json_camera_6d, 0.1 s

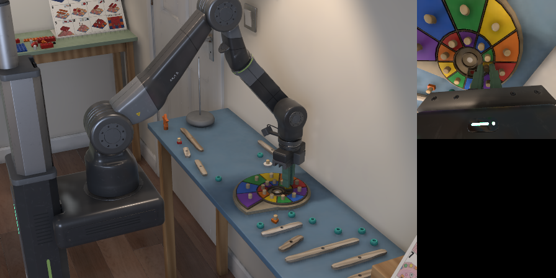R 241 130 1883, 2 90 44, 63 -35 69, 11. Base. Camera 981, -2 -90 -44
{"arm": {"position": [0.241, 0.130, 1.883], "rotation": [-0.777, -0.263, 0.572, 0.629, -0.353, 0.693], "gripper": 0.011}, "base": [0.000, 0.000, 0.000]}

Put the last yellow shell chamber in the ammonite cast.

{"arm": {"position": [0.241, 0.132, 1.883], "rotation": [-0.777, -0.263, 0.572, 0.629, -0.353, 0.693], "gripper": 0.026}, "base": [0.000, 0.000, 0.000]}
